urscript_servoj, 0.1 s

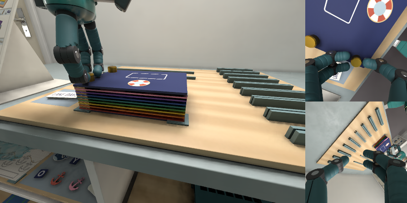R joints 128 94 -86 73 -39 98 56, 517 -361 1017, -6 59 -80, -73 52 44, 27, tips 0 -23 145, 12 22 146, -12 21 146. L joints 139 80 -104 139 -79 70 -73, 362 177 838, 0 -1 -100, -91 -41 1, 21, tips 0 20 129, 12 -18 131, -12 -18 131. Torso joints 343. Base. Head 13 25. Camera 180 21 896, 88 21 -42, 23 -97 0
servoj([2.2396, 1.6462, -1.5079, 1.2714, -0.6886, 1.7132, 0.9750]) # right
rq_move(200) # right
set_thumb([0.000, -0.023, 0.145]) # right
set_index([0.012, 0.022, 0.146]) # right
set_middle([-0.012, 0.021, 0.146]) # right
servoj([2.4218, 1.3941, -1.8127, 2.4247, -1.3783, 1.2294, -1.2745]) # left
rq_move(212) # left
set_thumb([0.000, 0.020, 0.129]) # left
set_index([0.012, -0.018, 0.131]) # left
set_middle([-0.012, -0.018, 0.131]) # left
set_torso([0.343])
set_base([0.000, 0.000, 0.0000])
set_head([0.2321, 0.4341])

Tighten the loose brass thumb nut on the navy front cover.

servoj([2.2381, 1.6459, -1.5088, 1.2720, -0.6883, 1.7118, 0.9742]) # right
rq_move(201) # right
set_middle([-0.012, 0.022, 0.146]) # right
servoj([2.4272, 1.3917, -1.8207, 2.4268, -1.3836, 1.2225, -0.8251]) # left
set_middle([-0.012, -0.019, 0.131]) # left
set_base([0.000, 0.000, 0.0003])
